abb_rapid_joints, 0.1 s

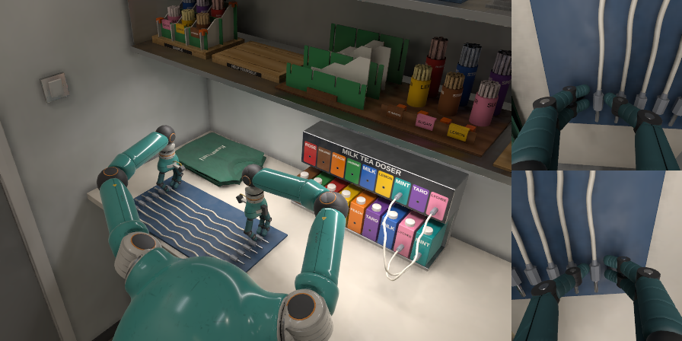R joints 132 24 -89 75 106 -86 90, 497 85 26, 0 -7 -100, 97 -23 1, 20, tips 0 -19 146, 12 18 147, -12 18 147. L joints 102 81 -70 60 93 -90 -10, 598 514 28, 3 6 -100, -97 23 -2, 20, tips 0 19 146, 12 -18 147, -12 -18 146. Torso joints 366. Base. Camera -559 -429 1060, 75 37 -55, 44 -90 0
T_ROB_R: MoveAbsJ [131.8,24.4,-88.8,75.0,106.2,-85.7,90.3], vmax, fine, tool0;
T_ROB_R: g_MoveTo 20.2;
T_ROB_R: Set_thumb [0.0,-19.2,145.6];
T_ROB_R: Set_index [11.5,17.6,146.7];
T_ROB_R: Set_middle [-11.5,18.4,146.5];
T_ROB_L: MoveAbsJ [102.4,81.2,-69.7,59.9,92.7,-90.4,-9.9], vmax, fine, tool0;
T_ROB_L: g_MoveTo 20.0;
T_ROB_L: Set_thumb [0.0,19.2,145.8];
T_ROB_L: Set_index [11.5,-18.1,146.7];
T_ROB_L: Set_middle [-11.5,-17.6,146.3];
Set_torso [365.8];
Set_base [0.0,0.0,0.0];

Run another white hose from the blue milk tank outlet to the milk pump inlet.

T_ROB_R: MoveAbsJ [131.0,23.9,-89.1,74.4,105.6,-85.2,90.0], vmax, fine, tool0;
T_ROB_R: g_MoveTo 20.5;
T_ROB_R: Set_thumb [0.0,-19.8,145.6];
T_ROB_R: Set_index [11.5,18.0,146.5];
T_ROB_R: Set_middle [-11.5,18.1,146.4];
T_ROB_L: MoveAbsJ [101.6,80.4,-69.7,58.9,92.6,-89.5,-10.2], vmax, fine, tool0;
T_ROB_L: g_MoveTo 19.8;
T_ROB_L: Set_index [11.5,-18.2,147.1];
T_ROB_L: Set_middle [-11.5,-17.5,146.4];
Set_base [-0.1,-0.1,0.0];
